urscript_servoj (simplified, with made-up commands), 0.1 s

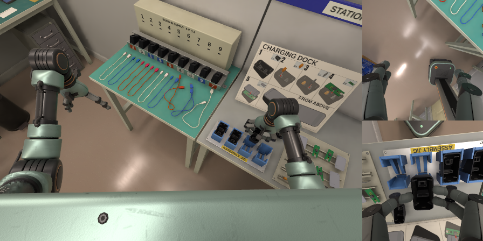R joints 1 18 94 17 -93 -53, 434 -343 912, 3 -1 -100, 59 81 1, 34, tips 0 -26 130, 12 26 130, -12 25 131. L joints 21 22 93 22 -114 91, 506 360 1050, 0 0 -100, 0 -100 0, 126, tips 0 75 145, 12 -74 147, -12 -74 147. Torso joints 902. Base. Camera 119 -1 1645, 47 -1 -88, -1 -100 0
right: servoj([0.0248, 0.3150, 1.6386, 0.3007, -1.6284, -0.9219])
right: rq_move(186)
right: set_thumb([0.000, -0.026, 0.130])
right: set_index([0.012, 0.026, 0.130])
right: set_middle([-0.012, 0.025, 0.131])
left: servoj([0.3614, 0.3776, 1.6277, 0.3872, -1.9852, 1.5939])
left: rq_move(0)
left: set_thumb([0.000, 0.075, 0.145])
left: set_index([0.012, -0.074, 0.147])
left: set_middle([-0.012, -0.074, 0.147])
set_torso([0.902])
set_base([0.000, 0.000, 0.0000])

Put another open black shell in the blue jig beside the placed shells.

right: servoj([-0.0163, 0.3040, 1.6815, 0.3356, -1.6712, -0.9350])
right: rq_move(216)
right: set_thumb([0.000, -0.024, 0.129])
right: set_index([0.012, 0.024, 0.130])
right: set_middle([-0.012, 0.023, 0.130])
set_base([0.000, 0.000, 0.0001])
